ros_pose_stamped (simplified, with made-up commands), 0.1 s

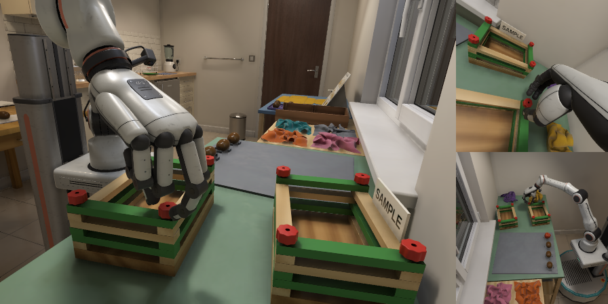R 527 -548 137, 0 0 -100, 94 -34 0, 36, tips 21 38 176, 33 95 178, 9 95 178, -14 58 94, -31 55 84. Base. Camera 689 -908 347, -18 93 -32, 98 20 4
pose: {position: {x: 0.5272, y: -0.5481, z: 0.1365}, orientation: {x: -0.818, y: -0.576, z: 0.000, w: 0.002}}
gripper: {position: 0.0357}
thumb: {thumb_x: 0.0209, thumb_y: 0.0378, thumb_z: 0.1761}
index: {index_x: 0.0333, index_y: 0.0948, index_z: 0.1778}
middle: {middle_x: 0.0090, middle_y: 0.0949, middle_z: 0.1778}
ring: {ring_x: -0.0139, ring_y: 0.0576, ring_z: 0.0937}
little: {little_x: -0.0307, little_y: 0.0551, little_z: 0.0843}
base: {forward: 0.0000, left: 0.0000, turn_left: 0.000}

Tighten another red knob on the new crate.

pose: {position: {x: 0.5276, y: -0.5480, z: 0.1292}, orientation: {x: -0.818, y: -0.576, z: 0.001, w: 0.001}}
gripper: {position: 0.0361}
thumb: {thumb_x: 0.0203, thumb_y: 0.0376, thumb_z: 0.1761}
middle: {middle_x: 0.0091, middle_y: 0.0953, middle_z: 0.1779}
ring: {ring_x: -0.0139, ring_y: 0.0576, ring_z: 0.0939}
little: {little_x: -0.0300, little_y: 0.0553, little_z: 0.0836}
base: {forward: 0.0000, left: -0.0002, turn_left: 0.000}
